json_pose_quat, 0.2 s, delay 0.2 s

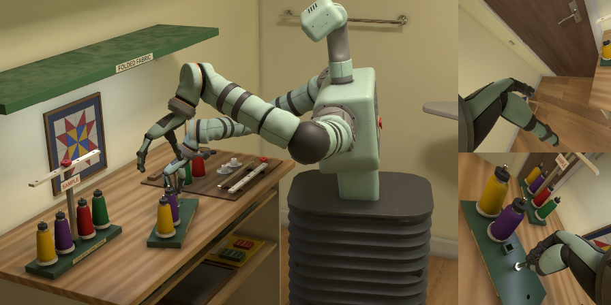R 537 14 96, -7 -2 -100, 90 44 -7, 0, tips 13 33 104, 18 42 105, 3 45 105. L 409 522 394, 0 0 -100, -71 -71 0, 81, tips 13 10 103, 18 -89 104, 3 -90 105. Base. Camera -64 1917 948, 21 -92 -34, -98 -21 -3
{"right": {"position": [0.537, 0.014, 0.096], "rotation": [0.024, -0.529, -0.848, 0.028], "gripper": 0.000, "thumb": [0.013, 0.033, 0.104], "index": [0.018, 0.042, 0.105], "middle": [0.003, 0.045, 0.105]}, "left": {"position": [0.409, 0.522, 0.394], "rotation": [0.000, -0.924, 0.382, -0.001], "gripper": 0.081, "thumb": [0.013, 0.010, 0.103], "index": [0.018, -0.089, 0.104], "middle": [0.003, -0.090, 0.105]}, "base": [0.000, 0.000, 0.000]}

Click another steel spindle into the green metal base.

{"right": {"position": [0.537, 0.013, 0.106], "rotation": [0.023, -0.530, -0.848, 0.028], "thumb": [0.012, 0.040, 0.101], "index": [0.018, 0.042, 0.104], "middle": [0.004, 0.041, 0.103]}, "left": {"position": [0.410, 0.522, 0.394]}}
